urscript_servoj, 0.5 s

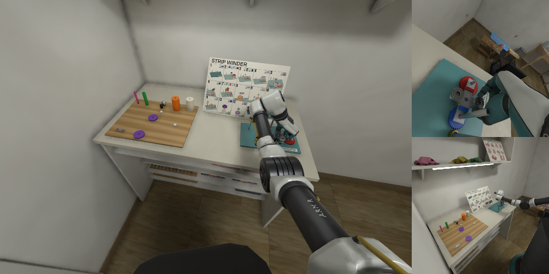R joints 55 12 44 -29 -104 100, 563 -451 53, 2 0 -100, -41 -91 -1, 10, tips 15 30 124, 15 64 125, 6 45 62, -11 43 56, -22 41 51. Torso joints 317. Base. Head -8 43. Camera 100 -16 598, 68 -10 -72, -14 -99 1
servoj([0.9635, 0.2064, 0.7632, -0.5094, -1.8084, 1.7404])
rq_move(229)
set_thumb([0.015, 0.030, 0.124])
set_index([0.015, 0.064, 0.125])
set_middle([0.006, 0.045, 0.062])
set_ring([-0.011, 0.043, 0.056])
set_little([-0.022, 0.041, 0.051])
set_torso([0.317])
set_base([0.000, 0.000, 0.0000])
set_head([-0.1405, 0.7519])

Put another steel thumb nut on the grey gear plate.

servoj([0.7660, 0.2342, 1.1273, -0.4626, -1.6966, 1.2780])
rq_move(211)
set_thumb([0.015, 0.024, 0.125])
set_index([0.015, 0.069, 0.126])
set_base([0.000, 0.000, 0.0002])
